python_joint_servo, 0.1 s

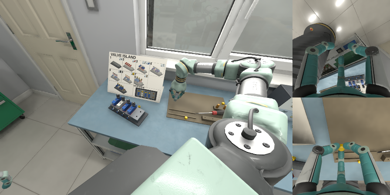R joints 76 81 -94 95 -119 86 -17, 392 -538 836, 1 0 -100, -99 -11 0, 12, tips 0 -13 146, 12 7 146, -13 7 146. L joints 87 62 -83 126 -128 117 56, 391 289 960, -1 1 -100, 86 51 0, 41, tips 0 28 146, 25 -14 147, -25 -15 147. Torso joints 358. Base. Head -38 46. Camera 88 -51 1394, 55 -43 -72, -61 -79 0
right.servo_j([1.325, 1.414, -1.633, 1.653, -2.078, 1.500, -0.296])
right.gripper.move(0.012)
right.move_thumb(0.000, -0.013, 0.146)
right.move_index(0.012, 0.007, 0.146)
right.move_middle(-0.013, 0.007, 0.146)
left.servo_j([1.514, 1.077, -1.442, 2.192, -2.228, 2.035, 0.970])
left.gripper.move(0.041)
left.move_thumb(0.000, 0.028, 0.146)
left.move_index(0.025, -0.014, 0.147)
left.move_middle(-0.025, -0.015, 0.147)
torso.move(0.358)
base.move(0.000, 0.000, 0.000)
head.move(-0.658, 0.798)

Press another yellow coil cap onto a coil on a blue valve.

right.servo_j([1.350, 1.402, -1.601, 1.856, -2.158, 1.598, -0.050])
right.gripper.move(0.000)
right.move_thumb(0.000, -0.005, 0.142)
right.move_index(0.001, 0.001, 0.140)
right.move_middle(-0.002, 0.001, 0.140)
left.servo_j([1.514, 1.076, -1.443, 2.191, -2.228, 2.034, 0.969])
left.gripper.move(0.042)
left.move_middle(-0.026, -0.015, 0.147)
